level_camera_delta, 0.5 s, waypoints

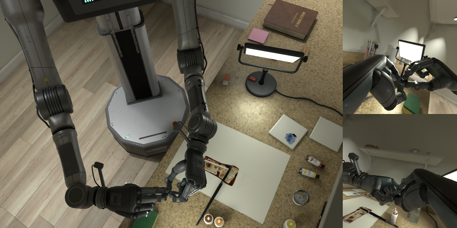R -105 877 196, 83 55 12, 56 -78 -30, 2, tips 18 45 148, 28 69 150, 7 60 148, -12 51 67, -26 50 60. L -84 896 193, -70 47 -55, -42 35 84, 5, tips 21 -38 128, 22 -69 129, 8 -53 75, -12 -51 66, -26 -50 60. Camera 1936, -8 88 47, 100 9 0

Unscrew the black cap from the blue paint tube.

R501500501512508502511t500494500i499506500m500508501r500499501l501500500 L500500500500500500495t501492496i501507497m500501501r500500500l501501501
